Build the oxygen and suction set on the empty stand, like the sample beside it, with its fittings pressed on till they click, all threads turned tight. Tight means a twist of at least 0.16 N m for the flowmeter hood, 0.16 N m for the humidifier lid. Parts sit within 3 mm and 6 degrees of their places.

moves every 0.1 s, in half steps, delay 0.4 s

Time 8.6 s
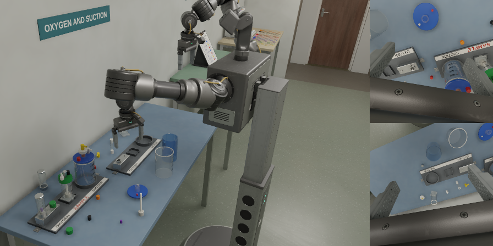C528 R508625633500600500452500412110e551543683 L447694561502600502419503441110e451602503

hold
B499500502
B493500513
B483500531
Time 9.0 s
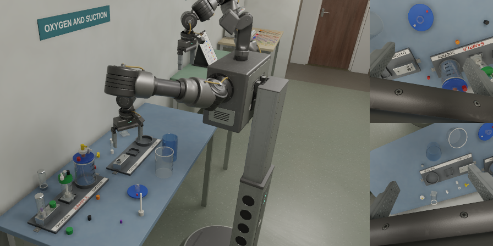C528 R508625633500600500452500412110e551543683 L446693559500600500419500442110e451600504

L506498494 B473499550
R511496487 B466498561
L509496487502498502500 B463498567
B465498563
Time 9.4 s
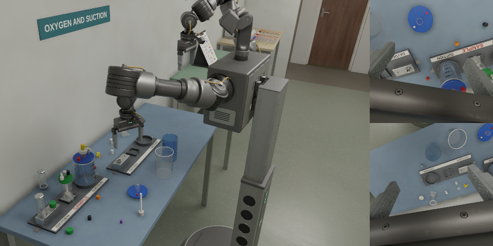C528 R508626632500600500454500411110e551543683 L448693556500600500420500440110e452600502

B471499552
B479499536
L493502513 B490500516
hold
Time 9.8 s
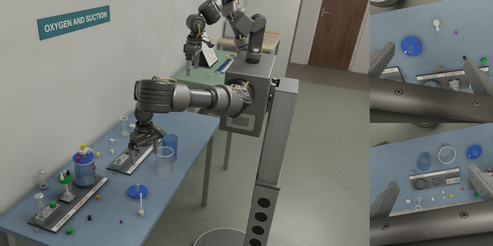C528 R516625612500600500470500405110e549543672 L471693527500600501432500427110e481600477

L492502507
hold
hold
hold
